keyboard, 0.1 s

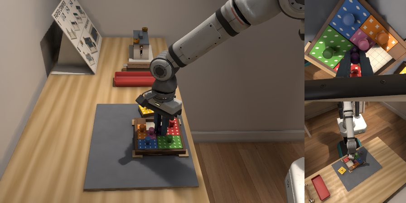R 50 592 732, 0 100 0, -76 0 65, 16. Camera 639, 2 55 83, 100 -4 0

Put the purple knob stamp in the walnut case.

> z15
